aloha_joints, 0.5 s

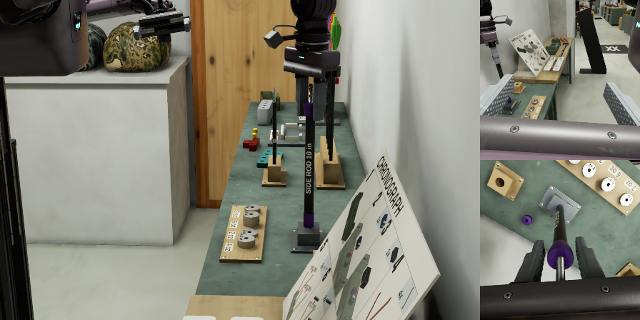R joints 115 21 -132 64 -71 35 94, 615 -237 271, -1 0 -100, -57 82 0, 37. L joints -49 54 48 139 -49 53 -138, 297 157 382, 9 -99 -7, -99 -8 -14, 110. Torso joints 781. Base. Camera 478 -1564 583, 0 96 -29, 100 0 -1
[-0.858, 0.942, 0.844, 2.432, -0.863, 0.918, -2.411, 1.00, 2.004, 0.374, -2.306, 1.109, -1.246, 0.610, 1.647, 0.34, 0.781, 0.000, 0.000, 0.000]

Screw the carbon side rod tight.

[-0.858, 0.942, 0.845, 2.432, -0.863, 0.919, -2.410, 1.00, 2.029, 0.368, -2.347, 1.133, -1.204, 0.630, 0.586, 0.34, 0.780, 0.000, 0.000, 0.000]
